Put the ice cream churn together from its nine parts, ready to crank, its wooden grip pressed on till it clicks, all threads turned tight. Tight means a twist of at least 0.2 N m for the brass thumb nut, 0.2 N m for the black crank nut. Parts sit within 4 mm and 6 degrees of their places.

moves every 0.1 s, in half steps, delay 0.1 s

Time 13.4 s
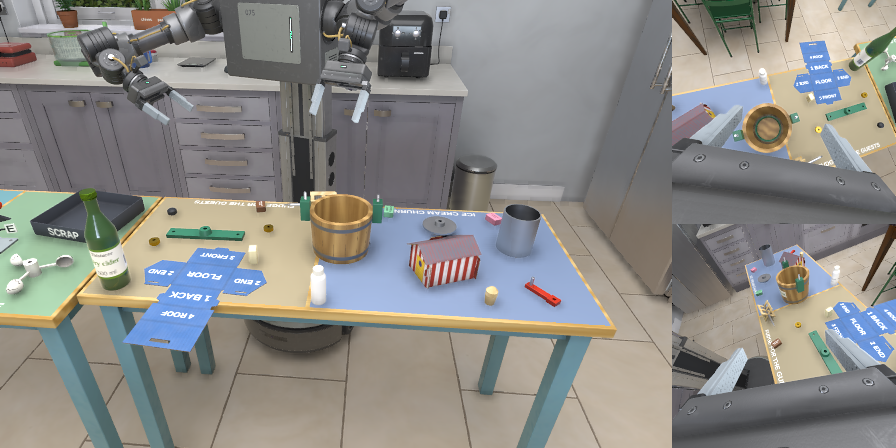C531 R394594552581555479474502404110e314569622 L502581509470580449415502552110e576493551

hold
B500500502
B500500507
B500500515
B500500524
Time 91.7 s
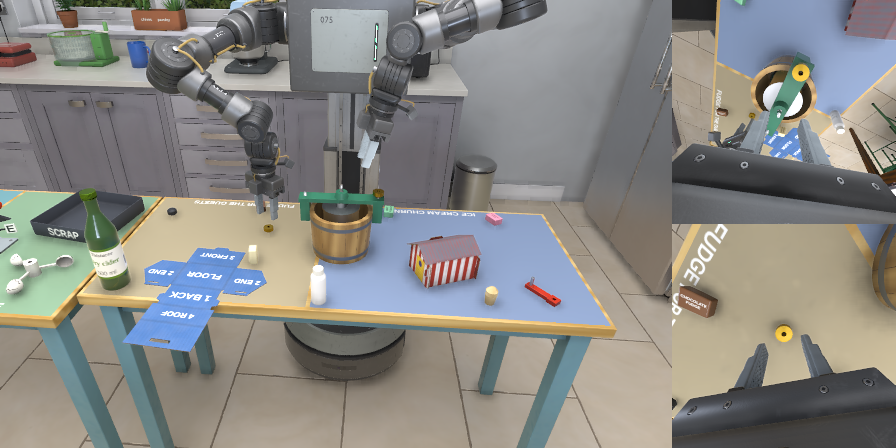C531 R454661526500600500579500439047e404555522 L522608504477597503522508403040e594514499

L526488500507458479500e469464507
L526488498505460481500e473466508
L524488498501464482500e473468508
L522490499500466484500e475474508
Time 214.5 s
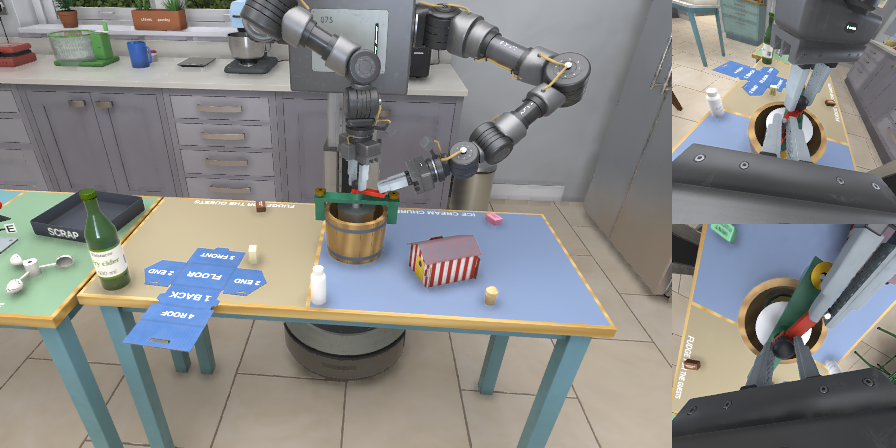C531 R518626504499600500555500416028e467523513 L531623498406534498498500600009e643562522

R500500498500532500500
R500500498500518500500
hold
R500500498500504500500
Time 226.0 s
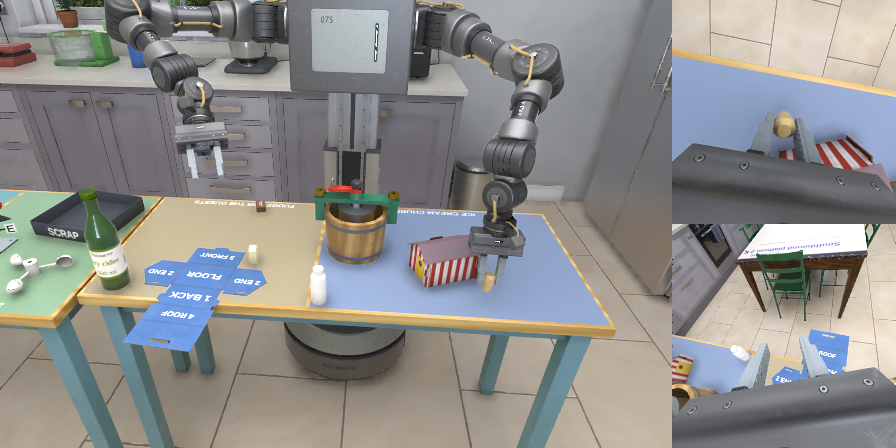C531 R436600462526557422405500469042e372531551 L590653451498599486401500513026e618550503

L445412539
L441414540
L436420542
L432424543
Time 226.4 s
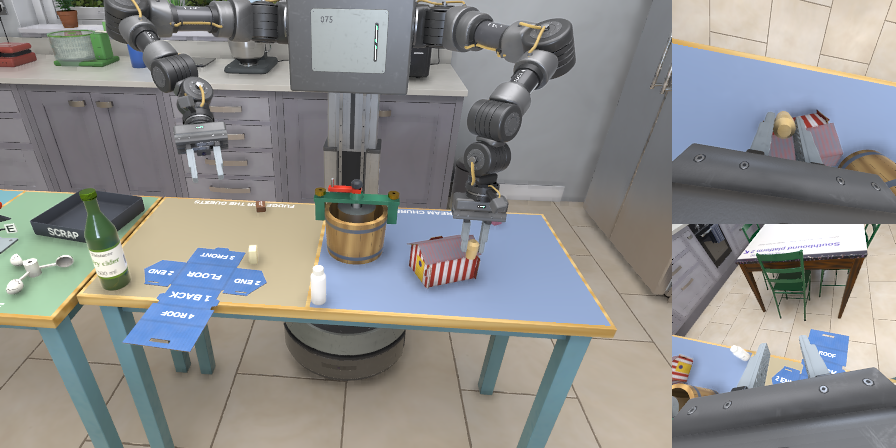C531 R436600462526557422405500469042e372531551 L579638458498599486401500513026e620538503

L428428546
L425432548
L421438551
L419442553e453456487
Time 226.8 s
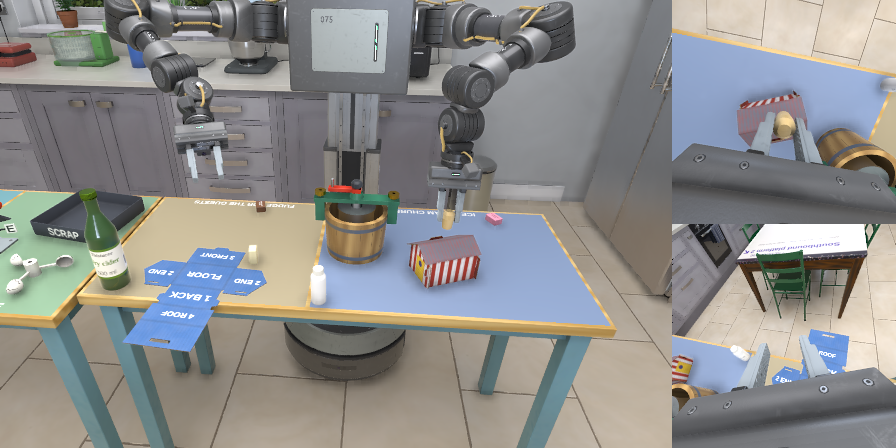C531 R436600462526557422405500469042e372531551 L562623469498599486401500513026e615530502

L418446555
L418450555
L416456556
L414460556
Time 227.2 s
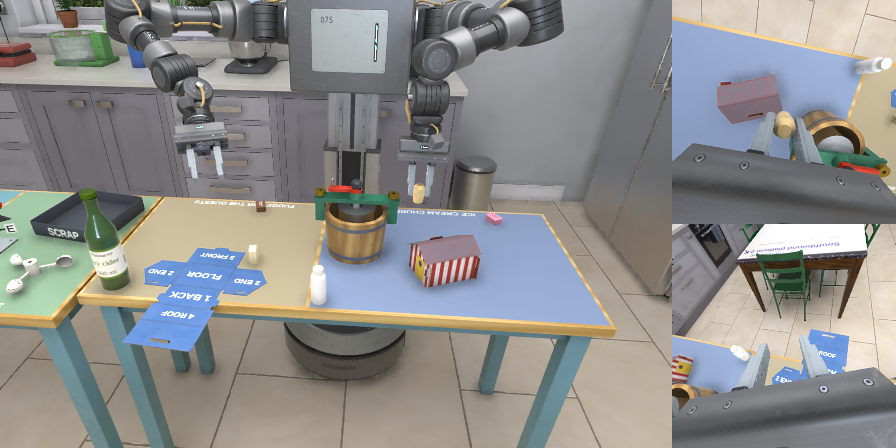C531 R436600462526557422405500469042e372531551 L548614479498599486401500513026e604523499

L412462558e414456491
L410464559e409442498
L410470561e405452501
L410474561
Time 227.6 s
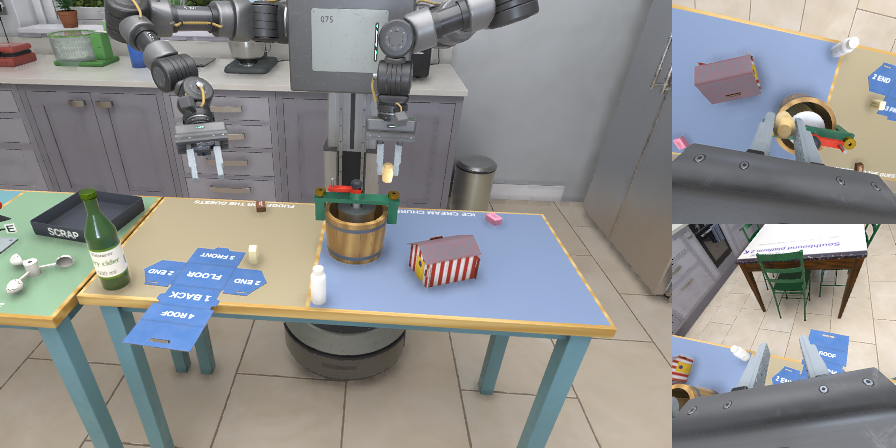C531 R436601462526557422405500469042e372531551 L530607490498599486401500513026e586513498

L410478559
L412484558500500500500
L420498555
L429512548e415496513
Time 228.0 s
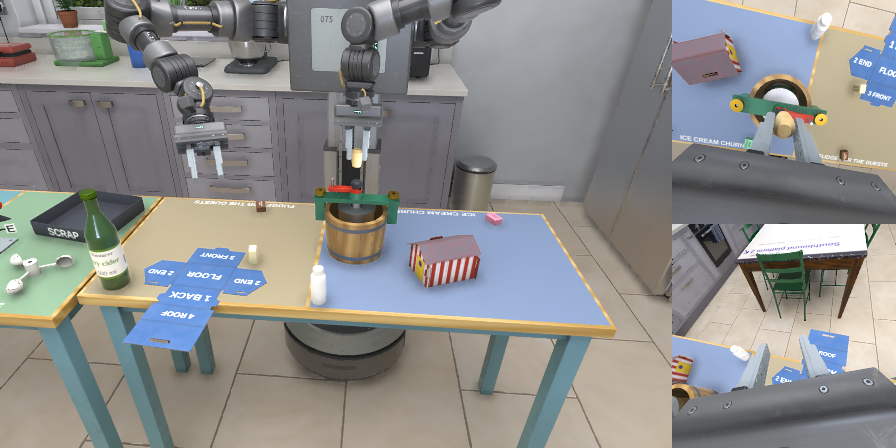C531 R436600462526557422405500469042e372531551 L513604502499599486401500513026e567511499

L443528537e426494516
L460536527e443506511
L480536515e470520501
L493528505e487522496
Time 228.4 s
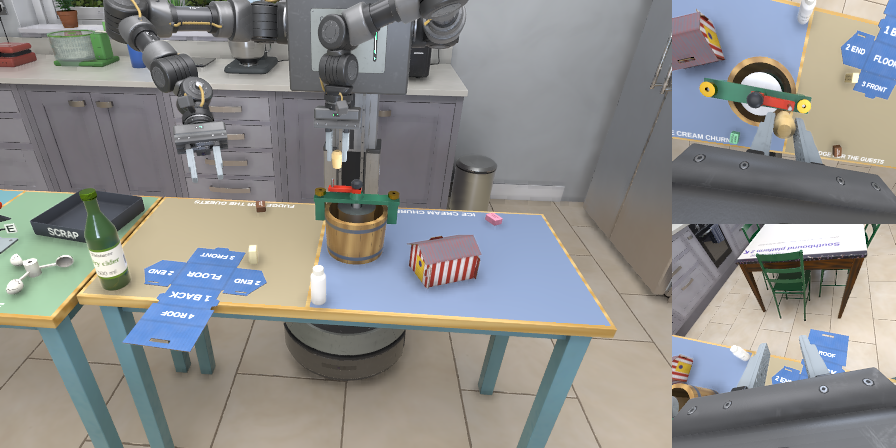C531 R435600462526557422405500469042e372531551 L504611508499599486401501513026e555512501

L498516500e492510499
Le496502501
hold
hold
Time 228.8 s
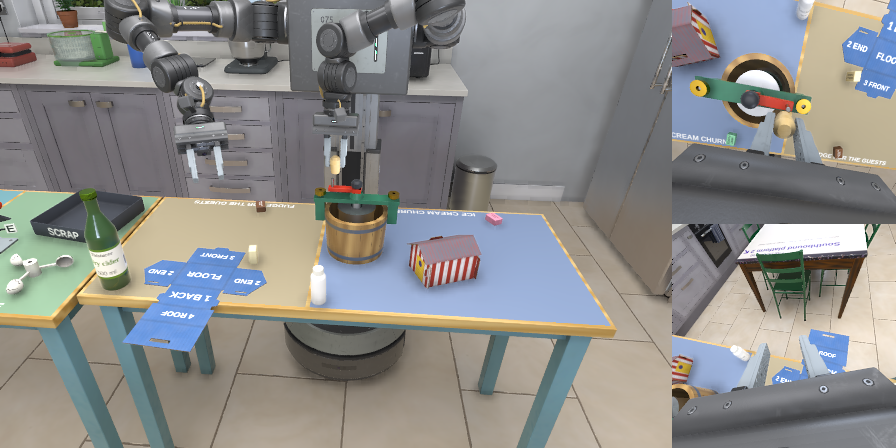C531 R436600462526557422405500469042e372531551 L503613508498599486401500513026e554513501

hold
hold
hold
hold
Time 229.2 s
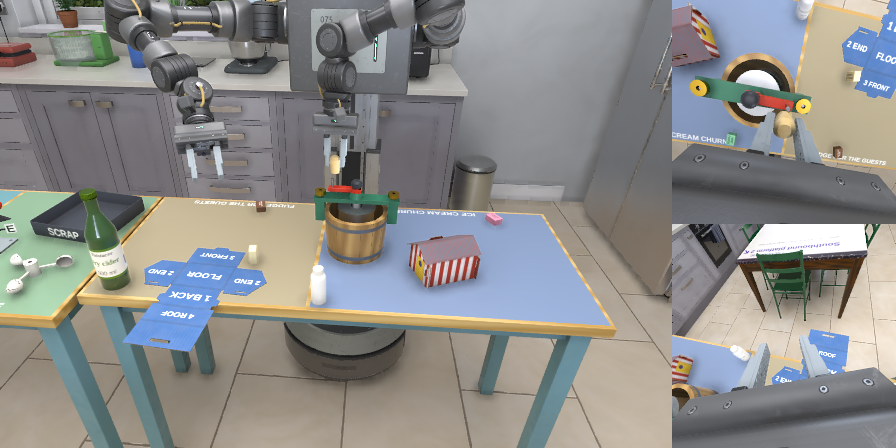C531 R436600462526557422405500469042e372531551 L503613508498599486401500513026e554513501

L497502492
L494504485
L492512485
L494518489
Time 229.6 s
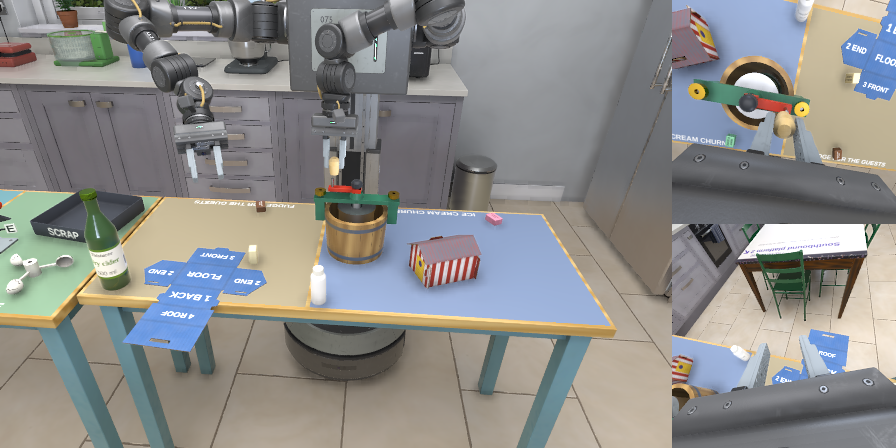C531 R436600462526557422405500469042e372531551 L502615506498599486401500513026e554515501

L497522494
L500520498
L500520502
L502524502
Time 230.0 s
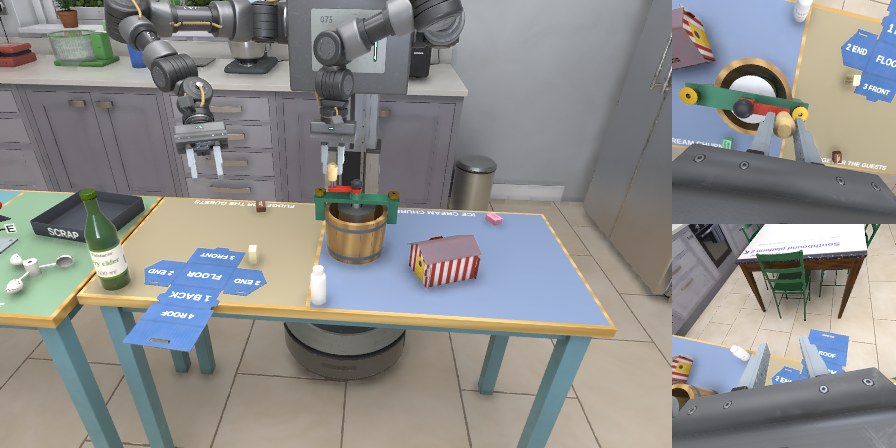C531 R436600462526557422405500469042e372531551 L502618505498599486401500513026e553518500

L500516498
L500510498
hold
hold
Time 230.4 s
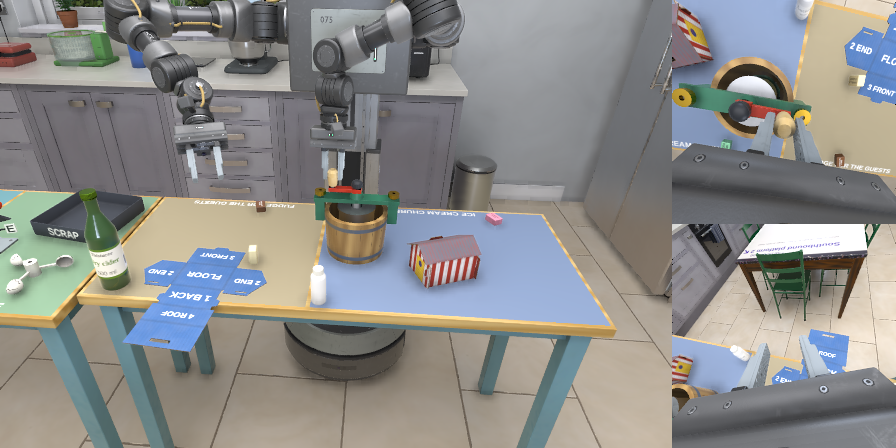C531 R436600462526557422405500469042e372531551 L502621505498599486401500513026e553520500

hold
hold
hold
L500504500
L500508502
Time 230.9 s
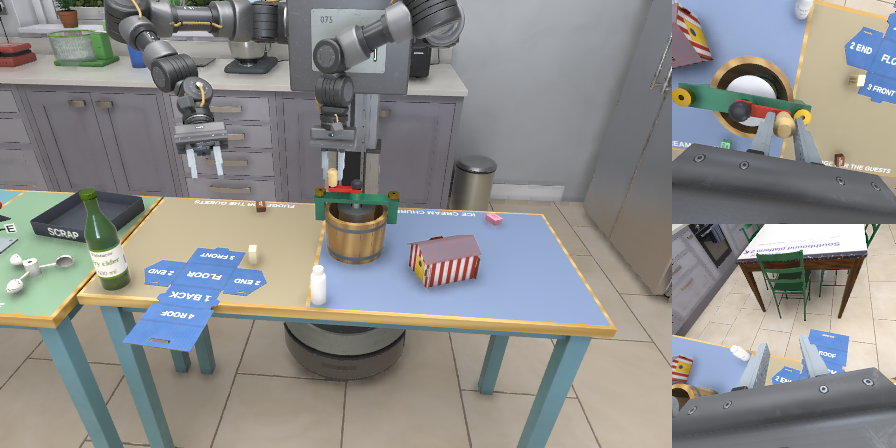C531 R436600462526557422405500469042e372531551 L502621505498599486401500513026e553520500

L500514502
L500516500
L502520500
L502522500502500500500
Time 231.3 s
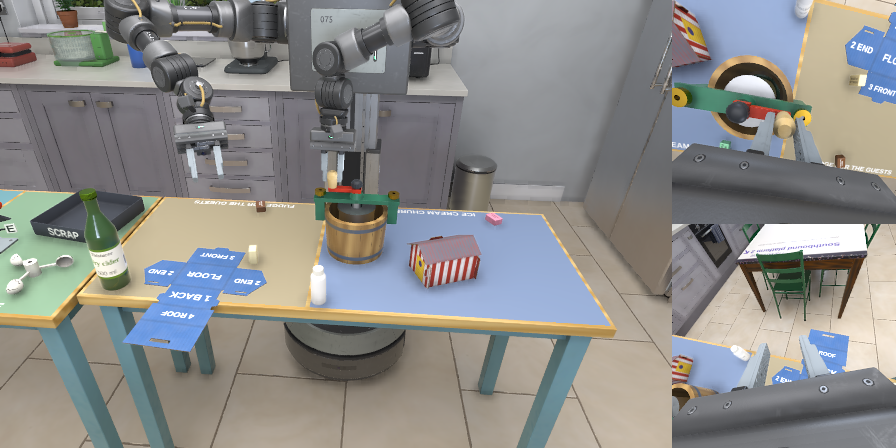C531 R436600462526557422405500469042e372531551 L501622505498599485401500513026e552521500

L504524497
L504526497
hold
hold
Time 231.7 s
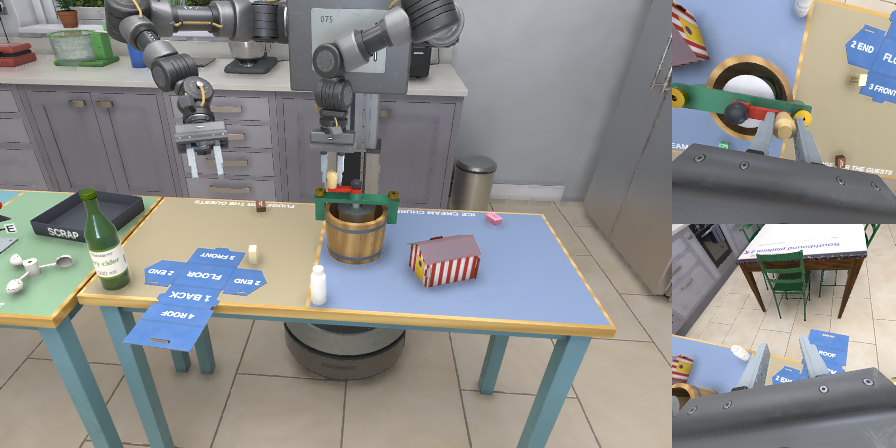C531 R436600462526557422405500469042e372532551 L501623505498599486401500513027e552522500

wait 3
L504516499
L504512499
L504504499
L504498499
